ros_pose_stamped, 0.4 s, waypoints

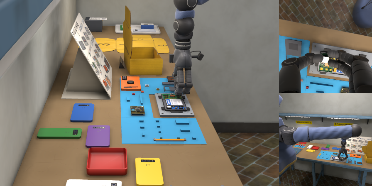R 726 -480 30, 0 0 -100, -38 92 0, 11, tips 0 -17 158, 15 14 159, -15 18 161. Base. Camera 514 1229 622, 20 -92 -33, -97 -22 3
pose: {position: {x: 0.7261, y: -0.4804, z: 0.0305}, orientation: {x: 0.194, y: -0.981, z: -0.002, w: 0.000}}
gripper: {position: 0.0108}
thumb: {thumb_x: 0.0000, thumb_y: -0.0173, thumb_z: 0.1584}
index: {index_x: 0.0152, index_y: 0.0144, index_z: 0.1590}
middle: {middle_x: -0.0152, middle_y: 0.0177, middle_z: 0.1605}
base: {forward: 0.0000, left: 0.0000, turn_left: 0.000}

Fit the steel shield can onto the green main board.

pose: {position: {x: 0.7262, y: -0.4799, z: 0.0282}, orientation: {x: 0.194, y: -0.981, z: -0.003, w: 0.000}}
gripper: {position: 0.0073}
thumb: {thumb_x: 0.0000, thumb_y: -0.0150, thumb_z: 0.1574}
index: {index_x: 0.0152, index_y: 0.0150, index_z: 0.1588}
middle: {middle_x: -0.0152, middle_y: 0.0146, middle_z: 0.1587}
